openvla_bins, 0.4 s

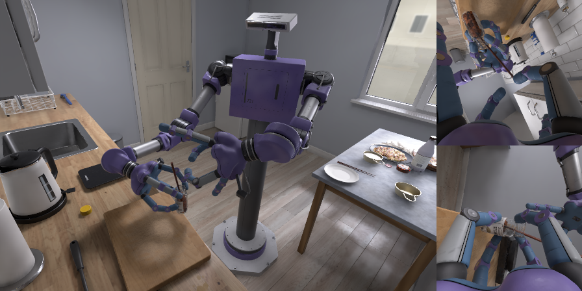R -133 170 787, 89 43 -14, -3 -25 -97, 48, tips 0 -36 178, 30 -1 178, -1 32 178, -39 1 178. L -89 59 671, -89 24 39, -13 69 -71, 30, tips 0 25 163, 146 0 157, 0 -25 163, -146 0 157. Camera 1572, 4 -88 -48

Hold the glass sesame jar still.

128 128 129 128 128 128 43 128 128 128 128 129 128 129 129 128 128 128 128 128 128 128 128 128 128 39 128 128 128 128 128 128 128 128 128 128 128 128
